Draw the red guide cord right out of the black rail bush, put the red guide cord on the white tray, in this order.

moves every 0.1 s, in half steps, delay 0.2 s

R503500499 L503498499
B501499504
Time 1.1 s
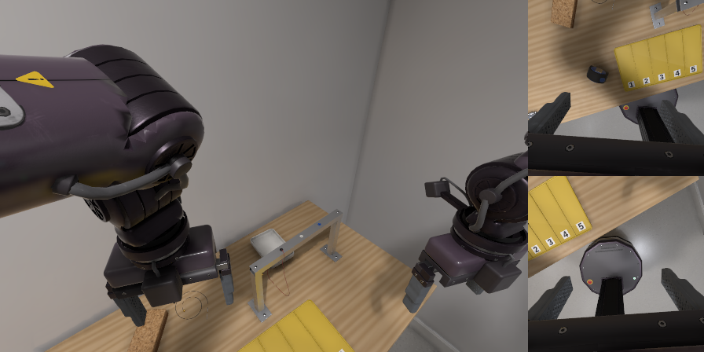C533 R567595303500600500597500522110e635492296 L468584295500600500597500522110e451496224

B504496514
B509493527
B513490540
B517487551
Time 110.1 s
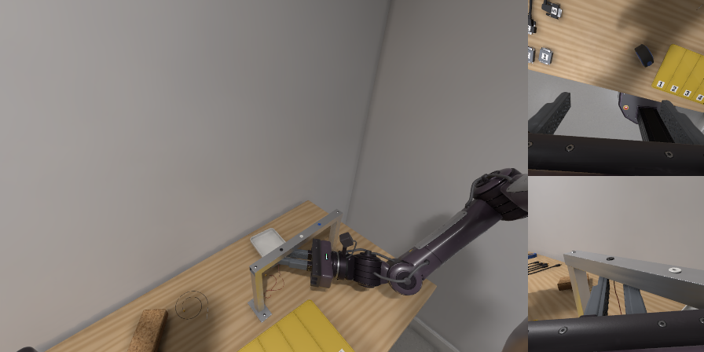C533 R503628351402495518518500598003e628583352 L445584257500600500568500573110e470496189

hold
hold
hold
hold
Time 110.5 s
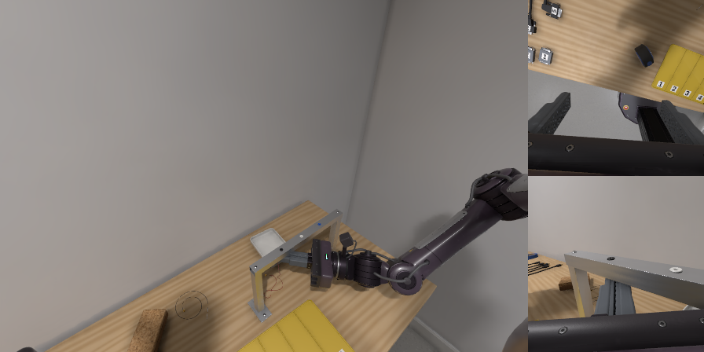C533 R503628351402495517517501598000e628583352 L445584257500600500568500573110e470496189

hold
hold
hold
hold
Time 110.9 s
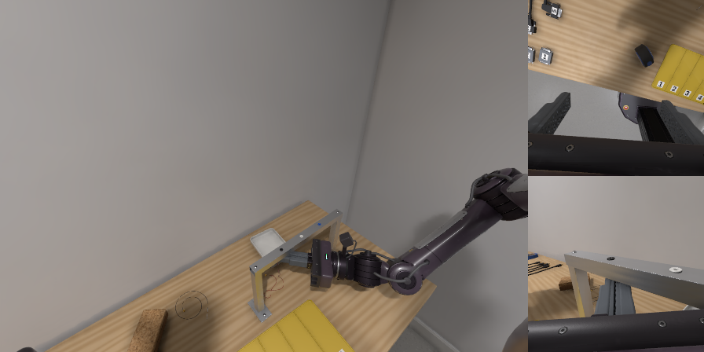C533 R503628351402495517517501598000e628583352 L445584257500600500568500573110e470496189

hold
hold
hold
hold
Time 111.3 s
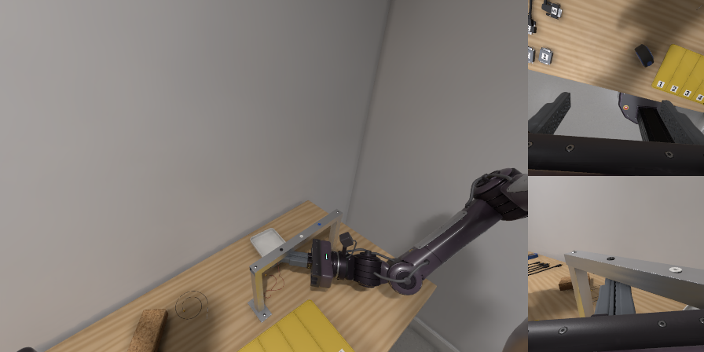C533 R503628351402495517517501598000e628583352 L445584257500600500568500573110e470496189

hold
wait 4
R493510502
R487518502
R482524502
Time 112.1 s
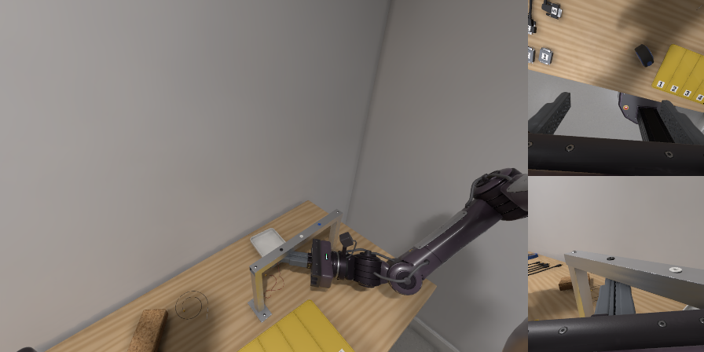C533 R503628351402495517517501598000e628584352 L445584257500600500568500573110e470496189

R482528504
R486522504
hold
hold
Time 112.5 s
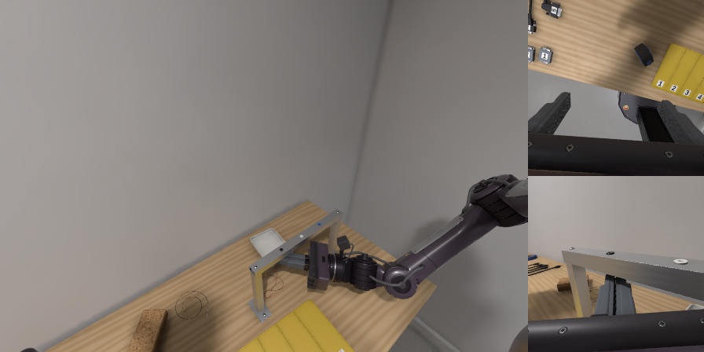C533 R500632352402494518518500598000e625587351 L445584258500600500568500573110e470495190

R504502495
hold
hold
hold
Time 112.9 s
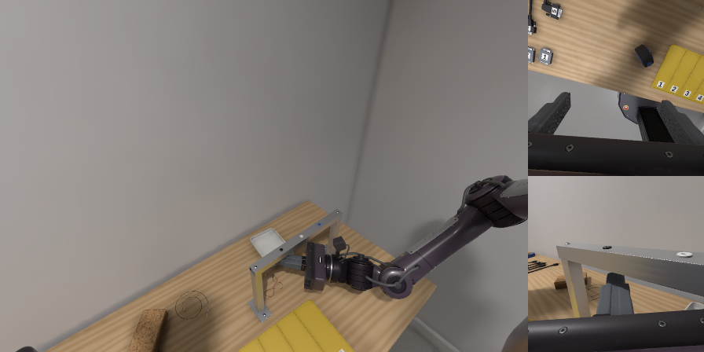C533 R500631352402494518518500598000e625587351 L445584257500600500568500573110e470496189

hold
hold
hold
hold
